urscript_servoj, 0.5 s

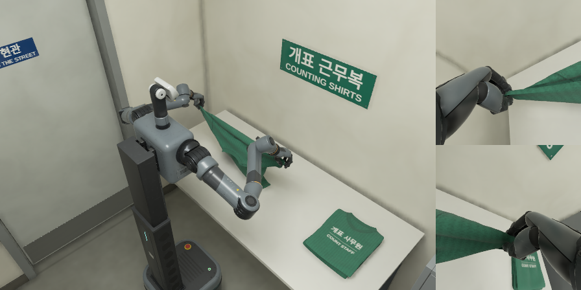R joints 2 68 -12 131 32 -78 65, 517 -340 347, 5 -1 -100, 94 -35 5, 2, tips 16 41 122, 24 58 125, 6 60 125, -13 53 121. L joints -1 62 -6 130 31 -77 52, 522 349 352, 7 2 -100, -97 -24 -7, 0, tips 16 -45 121, 25 -59 124, 6 -57 122, -13 -56 121. Torso joints 841. Base. Camera -599 -1172 1668, 48 58 -65, 75 -66 -4
servoj([0.0315, 1.1943, -0.2132, 2.2863, 0.5524, -1.3673, 1.1339]) # right
rq_move(250) # right
set_thumb([0.016, 0.041, 0.122]) # right
set_index([0.024, 0.058, 0.125]) # right
set_middle([0.006, 0.060, 0.125]) # right
set_ring([-0.013, 0.053, 0.121]) # right
servoj([-0.0089, 1.0765, -0.1127, 2.2647, 0.5450, -1.3475, 0.9109]) # left
rq_move(255) # left
set_thumb([0.016, -0.045, 0.121]) # left
set_index([0.025, -0.059, 0.124]) # left
set_middle([0.006, -0.057, 0.122]) # left
set_ring([-0.013, -0.056, 0.121]) # left
set_torso([0.841])
set_base([0.000, 0.000, 0.0000])

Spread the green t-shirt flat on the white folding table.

servoj([0.3904, 1.1786, -0.2945, 2.0889, 0.6989, -1.4097, 0.9925]) # right
rq_move(255) # right
set_thumb([0.021, 0.065, 0.111]) # right
set_index([0.024, 0.041, 0.117]) # right
set_middle([0.006, 0.051, 0.121]) # right
set_ring([-0.013, 0.052, 0.121]) # right
servoj([0.3413, 1.0980, -0.1814, 2.0709, 0.7014, -1.3936, 0.8028]) # left
set_thumb([0.021, -0.064, 0.111]) # left
set_index([0.024, -0.044, 0.118]) # left
set_middle([0.006, -0.053, 0.121]) # left
set_ring([-0.014, -0.056, 0.121]) # left
